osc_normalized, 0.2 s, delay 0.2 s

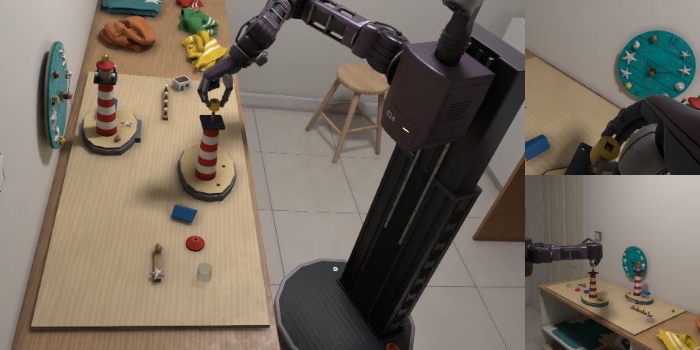R 513 -245 274, 10 27 -96, 96 -30 2, 20, tips 13 23 104, 20 56 105, 5 55 105, -9 36 47, -18 35 43. Base. Camera 1048 777 1032, -44 -63 -64, -88 45 17

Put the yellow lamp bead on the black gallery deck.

[-0.001, 0.002, -0.087, 0.000, 0.000, 0.000, 0.87, -0.002, -0.007, 0.003, 0.000, 0.000, 0.000, 0.000, 0.000, 0.000, 0.000, 0.000, 0.000, 0.000, 0.000, 0.000, 0.000, 0.000, 0.000]
